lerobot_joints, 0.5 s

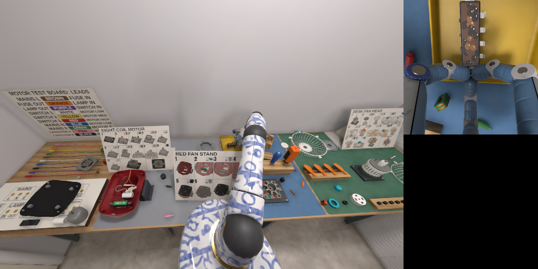R joints 33 73 -8 45 23 72 -8, 585 -303 853, 4 28 -96, 80 -58 -13, 3, tips 0 -10 133, 9 5 133, -8 5 132. Torso joints 585. Base. Head -15 45. Camera 18 130 1612, 68 -18 -71, -26 -97 0
{"j1.pos": 32.7, "j2.pos": 72.8, "j3.pos": -8.4, "j4.pos": 45.0, "j5.pos": 23.5, "j6.pos": 71.8, "j7.pos": -8.1, "grip.pos": 2, "thumb_x.pos": 0.0, "thumb_y.pos": -9.7, "thumb_z.pos": 132.6, "index_x.pos": 9.0, "index_y.pos": 4.9, "index_z.pos": 132.6, "middle_x.pos": -7.8, "middle_y.pos": 4.5, "middle_z.pos": 132.3, "t1.pos": 585.2, "forward.pos": 0.0, "left.pos": 0.0, "turn_left.pos": 0.0, "pan.pos": -15.1, "tilt.pos": 45.1}

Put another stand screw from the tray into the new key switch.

{"j1.pos": 32.6, "j2.pos": 70.6, "j3.pos": -8.5, "j4.pos": 45.9, "j5.pos": 23.2, "j6.pos": 73.1, "j7.pos": -7.8, "grip.pos": 0, "thumb_x.pos": 0.0, "thumb_y.pos": -6.5, "thumb_z.pos": 130.6, "index_x.pos": 3.8, "index_y.pos": 1.9, "index_z.pos": 129.7, "middle_x.pos": -3.7, "middle_y.pos": 2.5, "middle_z.pos": 129.3, "t1.pos": 585.1, "forward.pos": 0.1, "left.pos": 0.1, "turn_left.pos": 0.0, "pan.pos": -14.9, "tilt.pos": 45.0}
